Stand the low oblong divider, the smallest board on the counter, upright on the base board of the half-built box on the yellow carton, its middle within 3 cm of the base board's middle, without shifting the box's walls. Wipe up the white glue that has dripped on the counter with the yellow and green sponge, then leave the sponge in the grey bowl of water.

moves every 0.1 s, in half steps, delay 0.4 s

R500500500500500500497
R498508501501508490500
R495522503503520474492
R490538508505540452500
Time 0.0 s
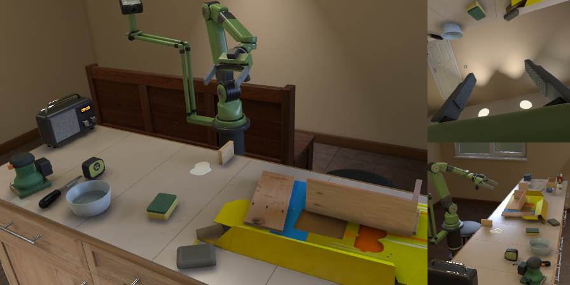C527 R498600560455533417588500453104

R487554511505558435494
R487564517505574425500
R489568520505582425494
R492568521504588429500
R496568522505594435493
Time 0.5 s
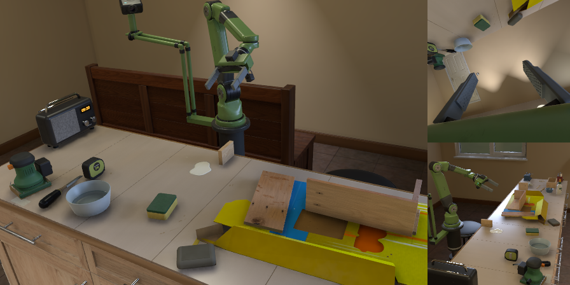C527 R496606561449547429572479434090

R498568524505598441500
R500566525508602448493
R500566525510604455500
R502566523513606460494
R502564523517606465500
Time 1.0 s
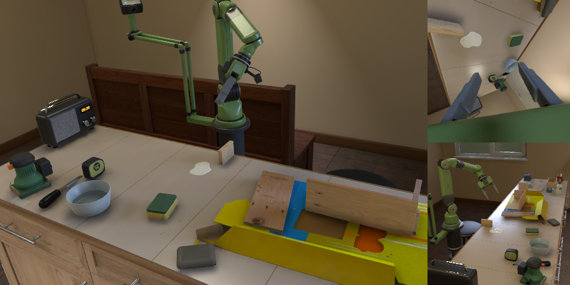C527 R494622566448580471491461408077

R504562524522608471496
R506560522528608474500
R509558521530606479500
R510556517536606481500
R510554515543604485500
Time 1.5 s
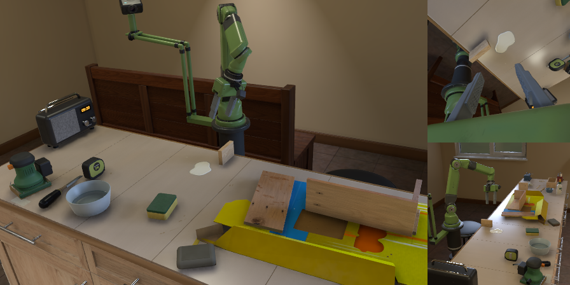C527 R495638572473594519415486450060

R510546511543590487500
R508534508536570489500
R507520506525546492500
R503512503516526496500
R502506501507512498500
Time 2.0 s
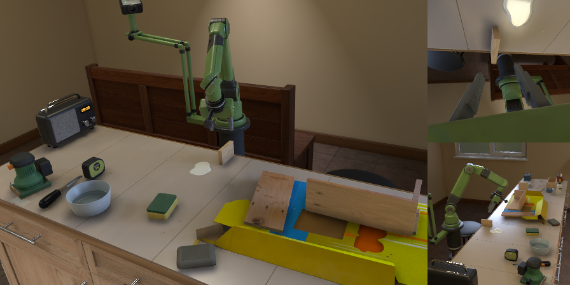C527 R497651576519583552405502531061

hold
hold
R499504502500498500495
R503526505
R505554512500500500488
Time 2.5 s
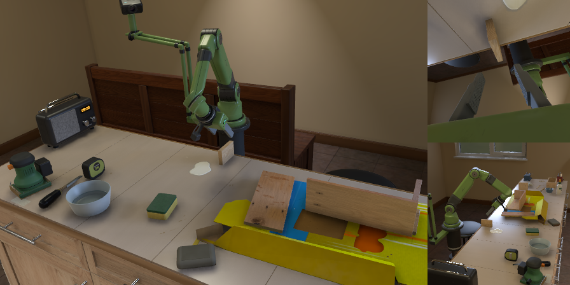C527 R498654577535575556415500553061

R506580516500500500500
R507590519
R507578514
R507558512
R503530505
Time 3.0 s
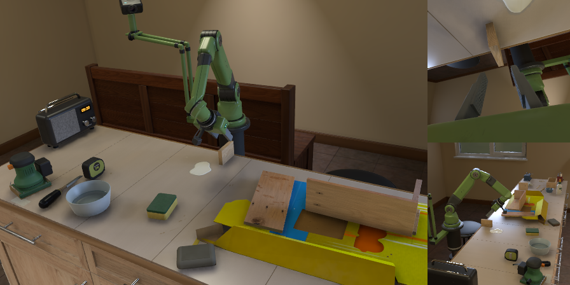C527 R499662579535575556415500552048

R501512502499500502497
hold
R500500500500500500460
R500500500500500500460
R500500500500500500462
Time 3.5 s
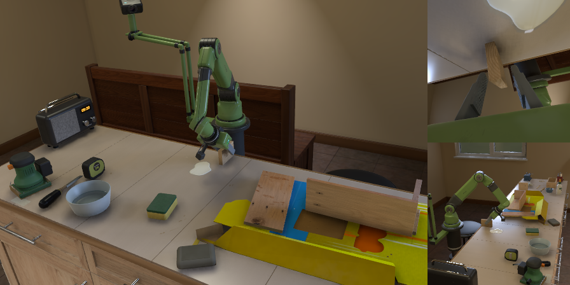C527 R500674581534575556415500552048

hold
hold
hold
hold
hold
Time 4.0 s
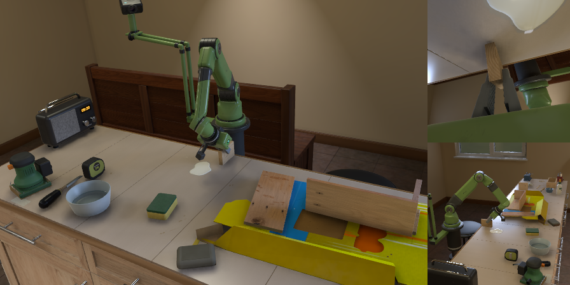C527 R500674581534576556415500552015

R503470497500504500500
R508440492500508500500
R524416473500518500500
R543414455501528498500
R560434437501538498500
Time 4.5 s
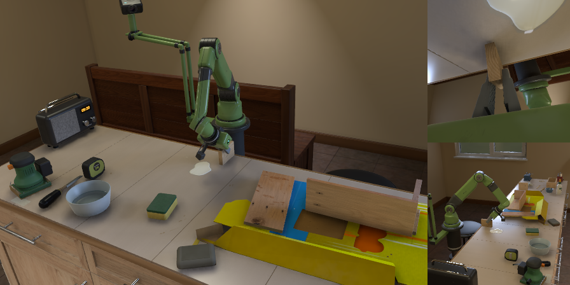C527 R500673581534575556415500553015

R568458429501542498500
R570482423500544500500
R571492420500544500500
R572496418500546500500
R572496418501546498500
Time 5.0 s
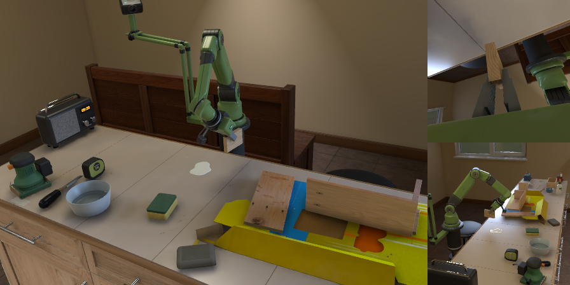C527 R509657572545576548427500568015

R570494417498546499500
R570494415498546499500
R570496415498546499500
R570498417500546500500
R574498414498546499500
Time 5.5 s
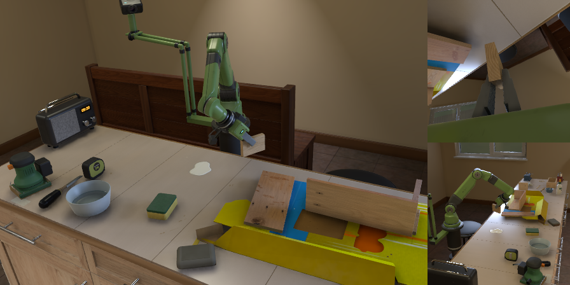C527 R527654551560575528459499591015

R577498413498546499500
R582500410498546499500
R584502409500548500500
R590506410500546500500
R596510410498544499500
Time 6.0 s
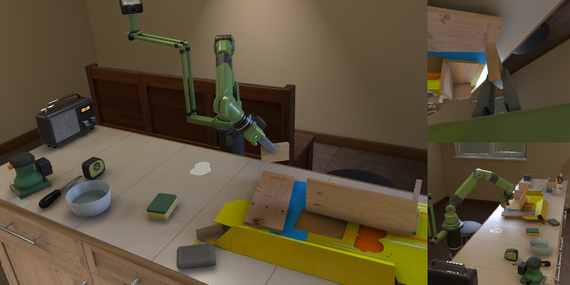C527 R544653532565576504494500600015

R603514416498538499500
R606518419498534499500
R607520425498532499500
R608524427498528499500
R607530431498524499500
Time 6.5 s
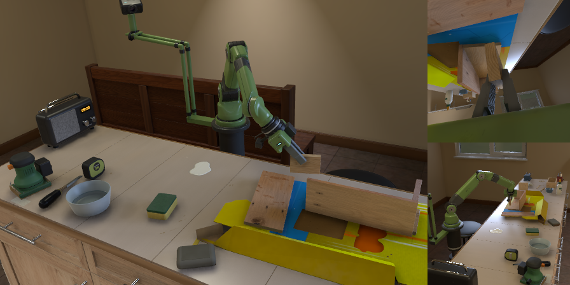C527 R565655511563576482528499596015

R600536435498520499500
R577534450
R555528465498506499500
R530520479
R515514490
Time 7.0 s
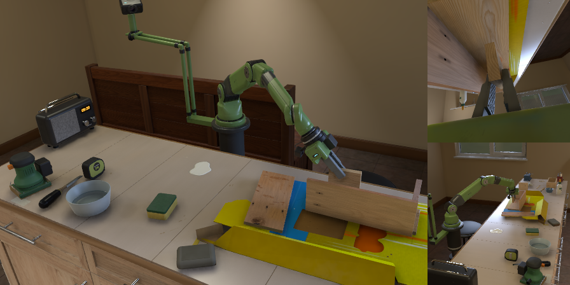C527 R590660494558576469547500588015

R505506495
R502502499
hold
hold
R501512496
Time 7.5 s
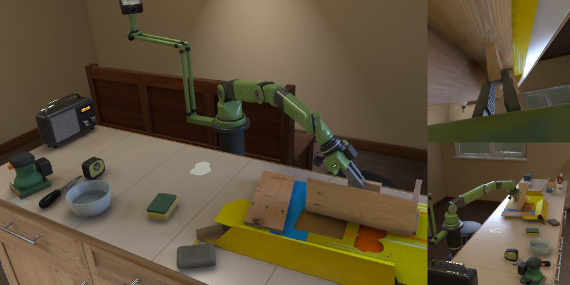C527 R598665490557575467550500587015

R502524494
R502532494
R501524498
R500514500500502500500
hold
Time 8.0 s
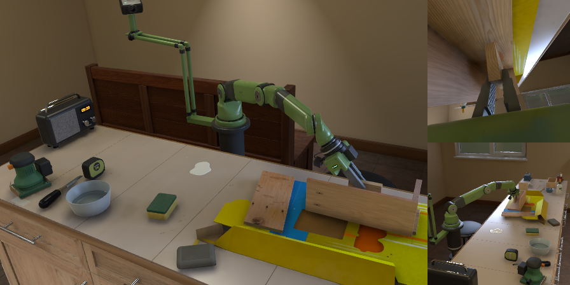C527 R598667489557576467550500587015

hold
hold
R500502500500500500525
hold
hold
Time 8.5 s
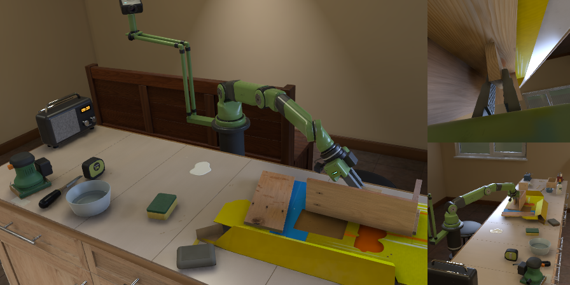C527 R598670489557575467550500586015

hold
hold
hold
hold
hold
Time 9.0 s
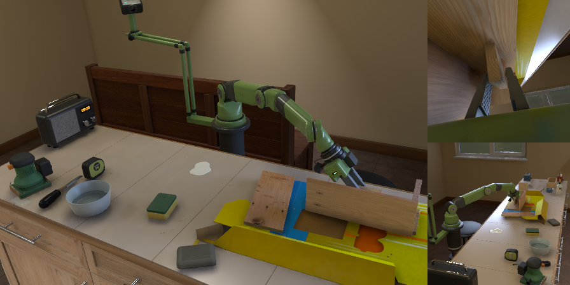C527 R598670489557576467550500586040

R488476507
R473450516500498500503
R447428529501496502500
R427430543503494505500
R410436553505490505500
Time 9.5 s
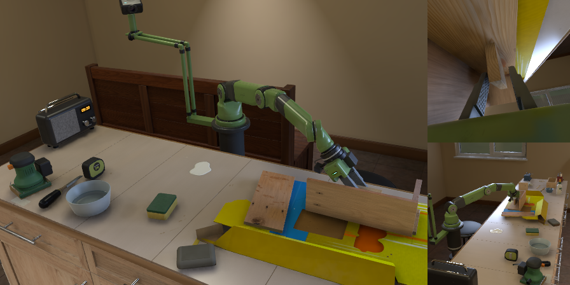C527 R598670489557575467550500586040

R402448559506486508500
R392462556507478514500
R385472550507472519507
R386484538508466523500
R393490530510466525504
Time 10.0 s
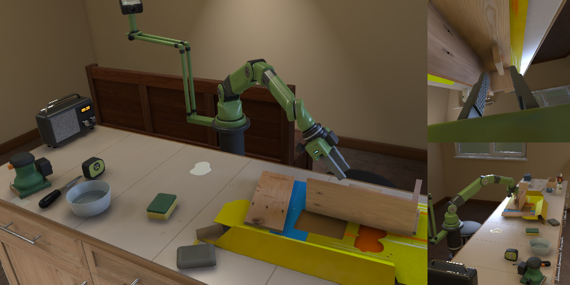C527 R581654499556578472545500589043

R401496521509464527500
R404500518507464527504
R408504513505464528500
R408504511503466528504
R407504508501466527500
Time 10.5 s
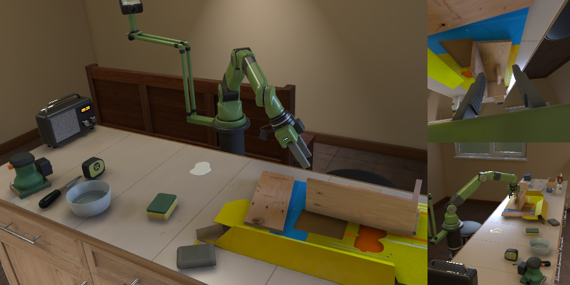C527 R556649508546588489521501598054

R407504508499466527504
R407506508497464526500
R409508509497464526504
R407508506495464526500
R405508506493464525500
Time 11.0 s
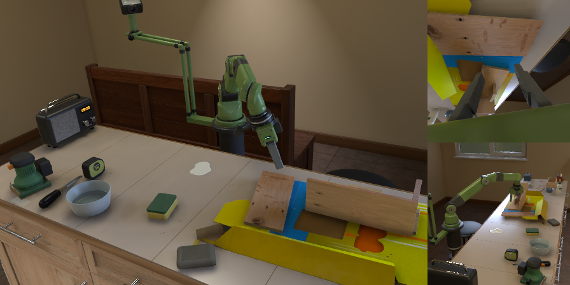C527 R536650510530595501496500600064

R406508504492464523503
R406510504492464523506
R406512502490464522500
R404512502490464522500
R407512500489464520500
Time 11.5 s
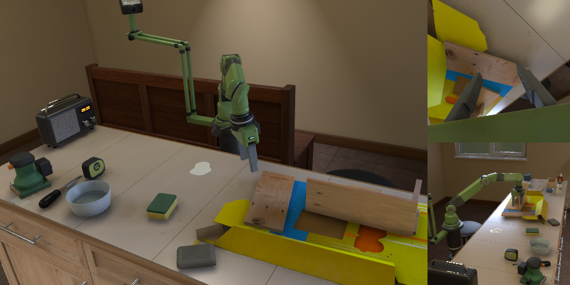C527 R512652512507600502464501593073

R407512500487464519505
R407514500485464517500
R409514501485464517500
R409516499484464514500
R409514499484462514504
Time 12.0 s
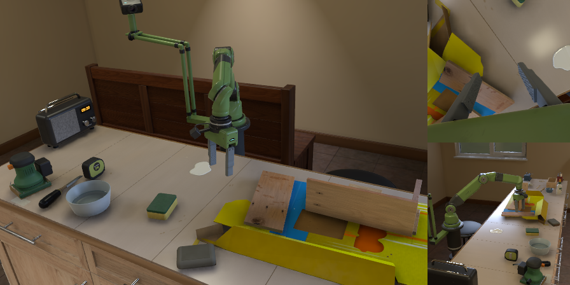C527 R489655512491599493438500578081

R407516498482462514500
R412516497482464514500
R414516498480464511500
R420514497481466509503
R436512500486474507500
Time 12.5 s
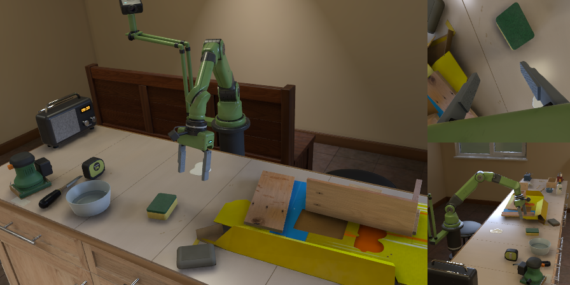C527 R468658512484596476417500555085

R454508500491482504500
R475504500495488503500
R486502498
hold
R498500499498500499500
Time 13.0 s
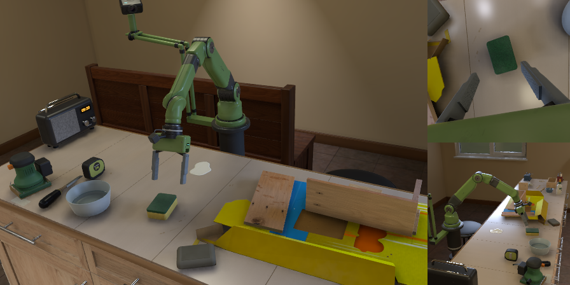C527 R452661512486591461406500535088

hold
hold
hold
R497522489500500500497
R494546476500500500493
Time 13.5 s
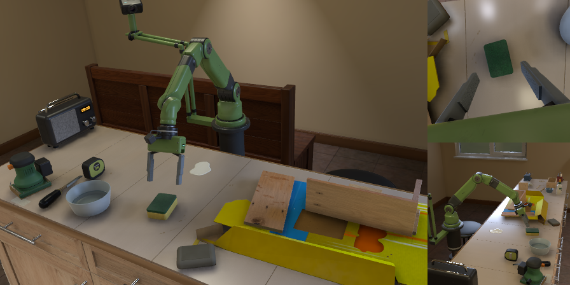C527 R449662512487590458405500531088

R491572463
R490578460500500500491
R491572464
R492552475
R495526486
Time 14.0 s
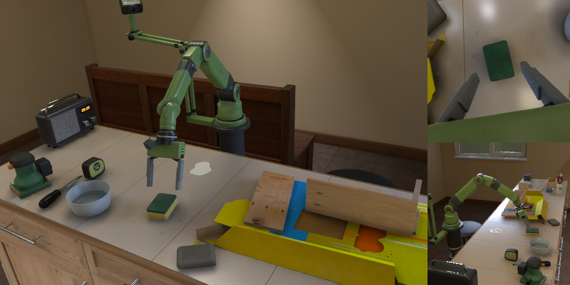C527 R448669508487590458405500531081

R497510495
hold
R500500500500500500462
hold
hold
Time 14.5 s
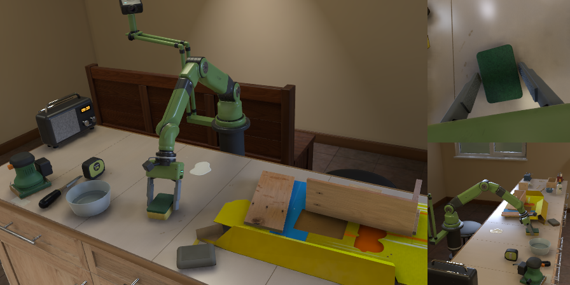C527 R446680503487590458405500531078

hold
hold
hold
hold
hold
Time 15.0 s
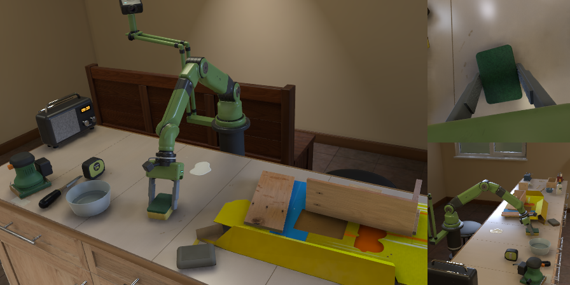C527 R446680503487590458405500531057

hold
hold
R502482507500510500500
R504464518500520500500
R510454532500530500500
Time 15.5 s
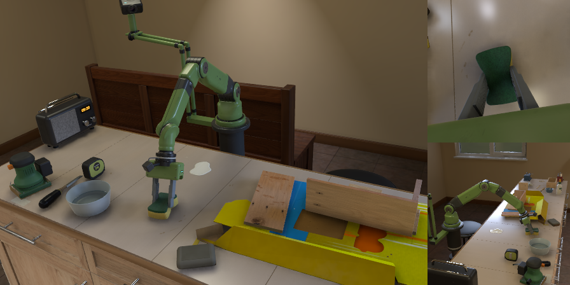C527 R446680503487590458405500531042

R515462543500536500500
R521478553500540500500
R523490560500542500500
R524500564502542501500
R526502565500542500500
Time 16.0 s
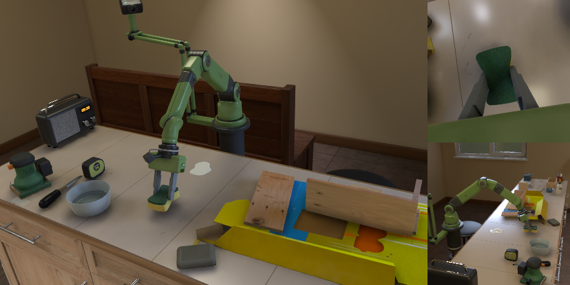C527 R448674507481590460410500544042

R526504565500542500500
R526504565500542500500
R526504565500542500500
R526504567501542498500
R528504567501544498500
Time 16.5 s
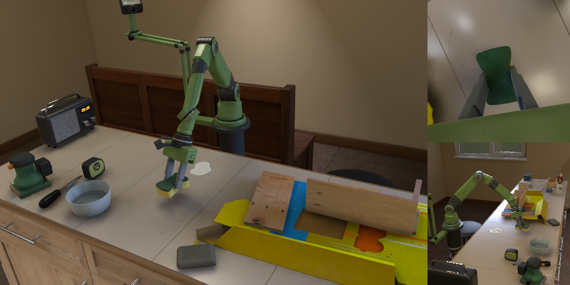C527 R454672523468590470432500573042

R528504567502542499500
R530506566502542501500
R528504567500542500500
R530504568500542500500
R528504567500542500500
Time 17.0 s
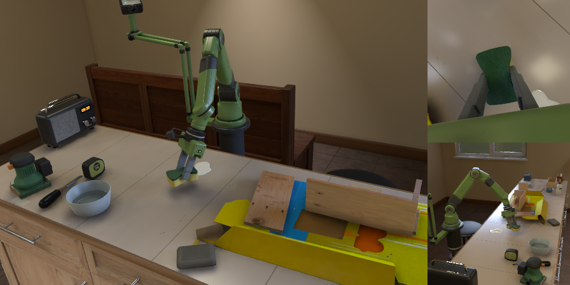C527 R460673538460590482460500592042

R530504566500542500500
R530506568500542500500
R532504568501542498500
R532504568502540499500
R532506566502540501500
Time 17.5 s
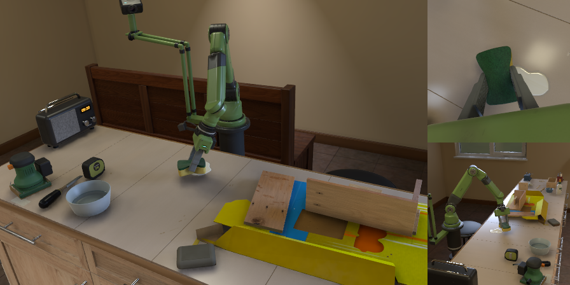C527 R466674553456590495490500600042

R529510563500540500500
R525512552500534500500
R519512538501524498500
R511508522
R504504509500506500500
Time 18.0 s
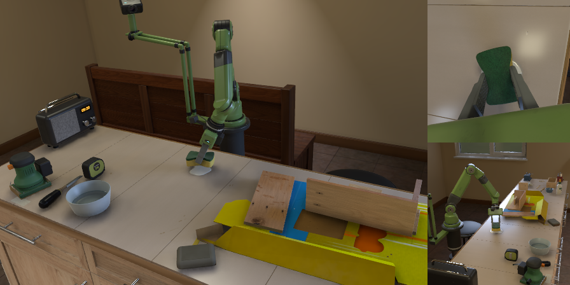C527 R474675570457590511527500596042

R500502500500502500500
hold
R500500500
hold
R500508500
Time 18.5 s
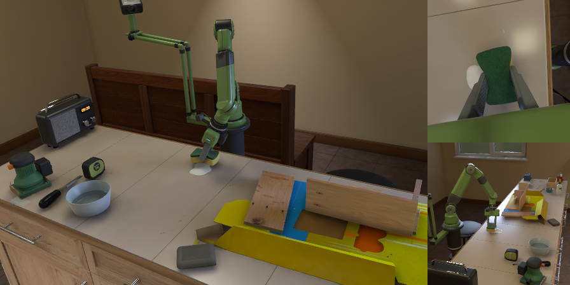C527 R477677575459590516538501593042

R499522498
R498530493
R495524488
R493514481
R492508477
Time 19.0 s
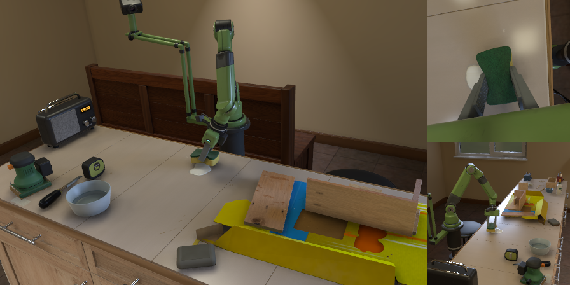C527 R477678575459590516538500593042

R490504475
R490504475
R488504474
R488504474
R489502472
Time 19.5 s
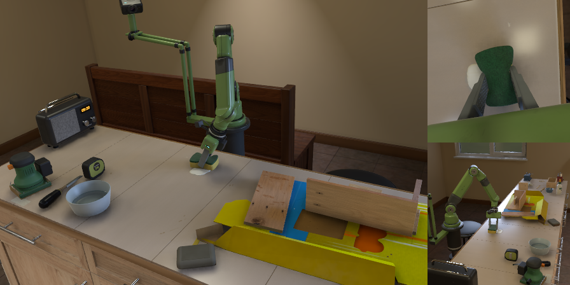C527 R476681572459590517538500593042

R491502473
R490502475
R488502474
R488500474
R490494475
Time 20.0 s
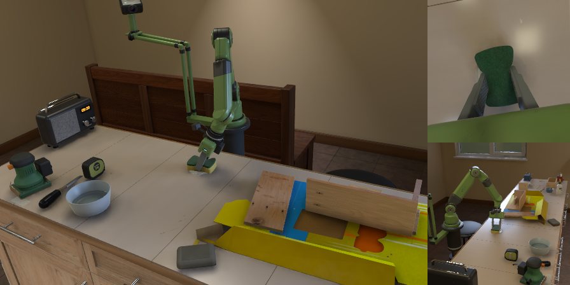C527 R473681566459590517538500593042

R490486475
R487480472
R484482465
R483494456
R484508460
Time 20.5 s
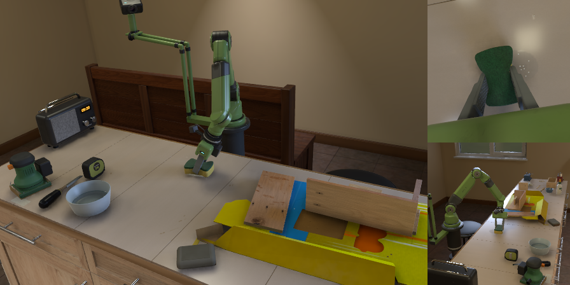C527 R471680560459590517538500593042

R488522474
R498522493
R504514507
R508506517
R509504521
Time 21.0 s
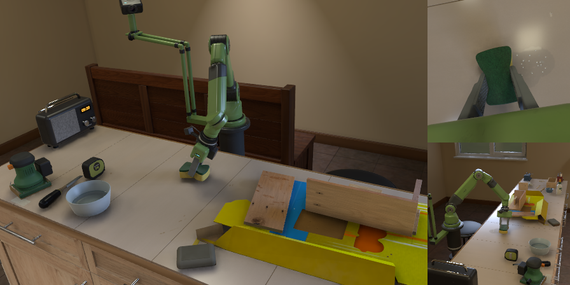C527 R467680552460590517538500593042

R510504523
R510504525
R512504532
R516504540
R519504546
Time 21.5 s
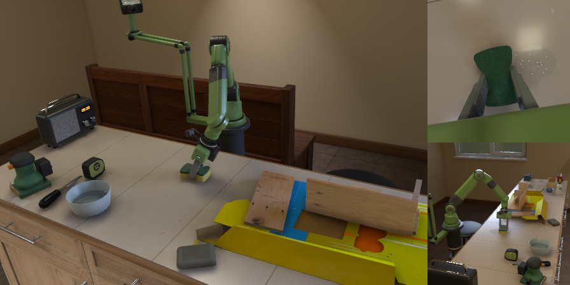C527 R469681554459590516537501593042

R520502551
R521502553
R521502555
R521504553
R520504551
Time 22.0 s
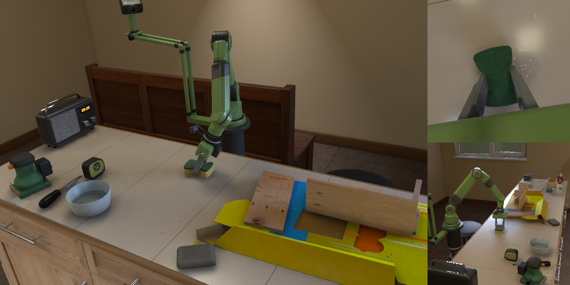C527 R472681563459590516537501593042

R511502530
R499502498
R487502470
R481504454
R478502449
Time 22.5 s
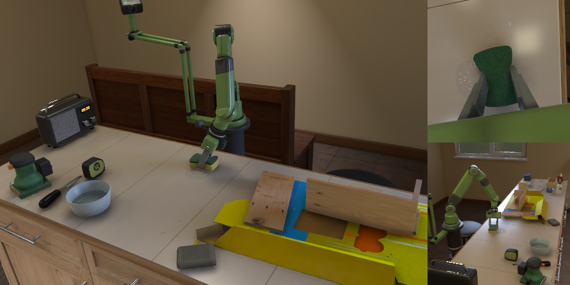C527 R476681574459590516537501593042

R478502449
R480502451
R481502454
R484502459
R486502465
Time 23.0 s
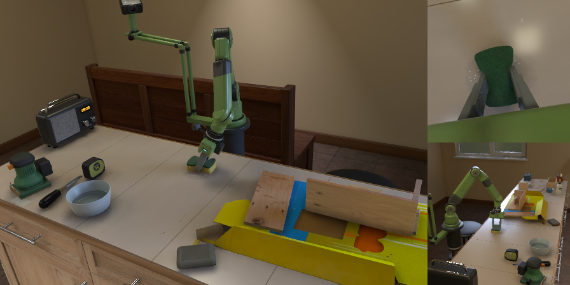C527 R473681564459590517538500593042

R490502475
R491502479
R491502479
R491504479
R491502479
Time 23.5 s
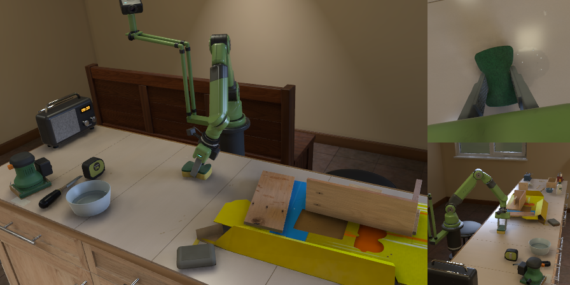C527 R469681556460590517538500593042

R493502481
R494486484
R496460491
R497432497
R494412498500498500500
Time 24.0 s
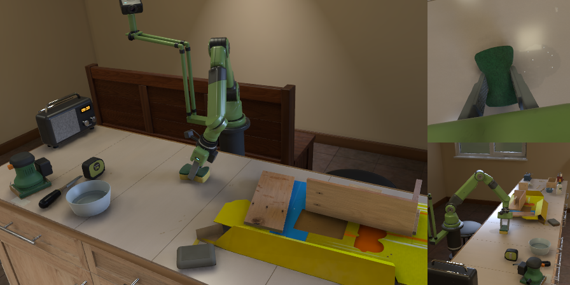C527 R467681551459590517538500593042

R475414491500492500500
R445426475500484500500
R428448466500478500500
R432468467500480500500
R454484478501486502500
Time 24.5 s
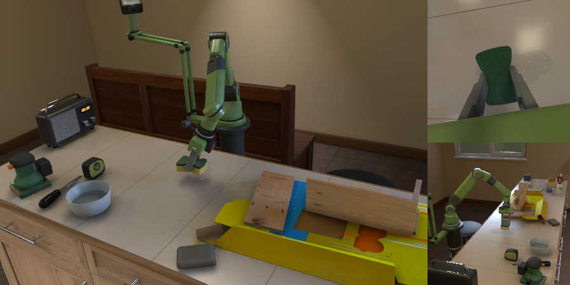C527 R465666550459590516536500593042

R476494489
hold
hold
hold
R482498491500492500500
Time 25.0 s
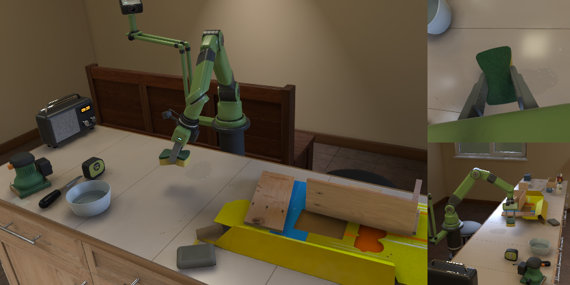C527 R453659544457590511524500597042

R458498480499482502500
R432500469499470502500
R419500464499462504500
R409500459501460504500
R408498457499458504500
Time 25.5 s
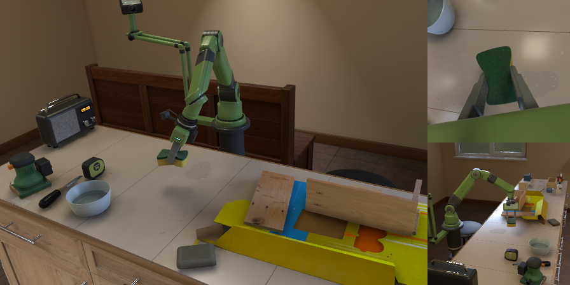C527 R451659543457590509521500598042

R408498457499458504500
R410498457498458506500
R412498458498460506500
R412498458498460506500
R410498457497458503500
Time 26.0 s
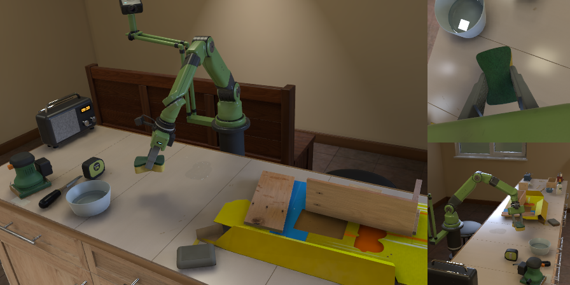C527 R429659533454588494486500599042

R410500457497458503500
R412498458497458503500
R414498459498458506500
R417500461497460505500
R423502463497464503500
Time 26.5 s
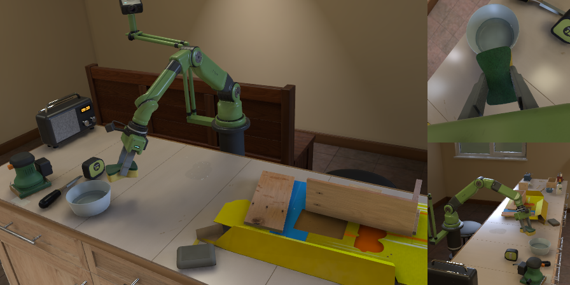C527 R408658523456587477455500589042

R436518469497470503500
R455546476499476502500
R473566487499486502500
R487572493
R495564497498498501500
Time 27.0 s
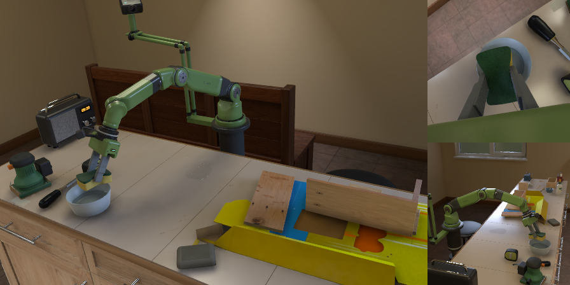C527 R389659514463585463430500572042

R501556498
R500534500
R500516500
R500504500
hold
